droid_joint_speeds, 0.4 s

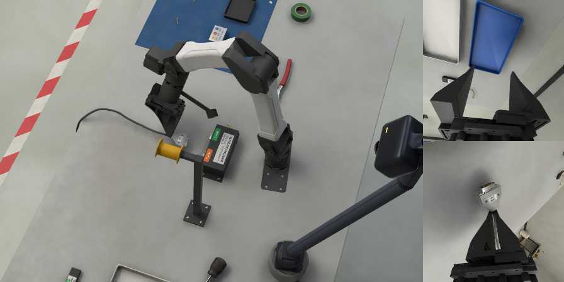R joints -21 16 113 48 52 -9, 364 -312 34, 26 56 -79, 12 79 60, 7. L joints 1 23 78 78 89 -4, 396 296 111, 1 -2 -100, 8 100 -1, 75. Camera 146 638 1742, 5 -48 -87, -99 -16 3

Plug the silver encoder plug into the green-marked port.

[-0.36, -0.06, 0.13, 0.22, 0.00, -0.55, 1.00, 0.00, 0.00, 0.00, 0.00, 0.00, 0.00, 0.00]
